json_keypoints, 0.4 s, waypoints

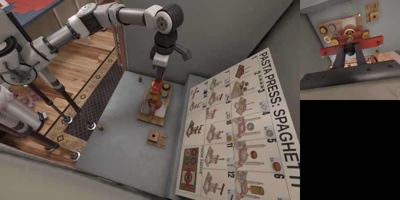R 787 161 326, 0 0 -100, 0 -100 0, 27. Camera 834 -251 753, -10 54 -84, 96 27 6
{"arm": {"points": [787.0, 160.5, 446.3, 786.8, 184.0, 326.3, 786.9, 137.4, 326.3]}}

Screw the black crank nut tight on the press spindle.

{"arm": {"points": [787.0, 159.9, 446.3, 783.2, 188.3, 326.3, 790.9, 131.4, 326.4]}}
